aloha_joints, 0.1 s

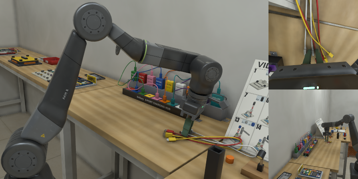R joints 27 34 68 7 85 46, 504 -266 18, -5 17 -98, -96 -27 0, 15. Torso joints 226. Base. Camera -130 -672 385, 65 70 -29, 74 -67 4
[0.471, 0.599, 1.178, 0.131, 1.486, 0.808, 0.13, 0.226, 0.000, 0.000, 0.000]

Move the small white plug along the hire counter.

[0.470, 0.599, 1.178, 0.131, 1.488, 0.809, 0.00, 0.226, 0.000, 0.000, 0.000]
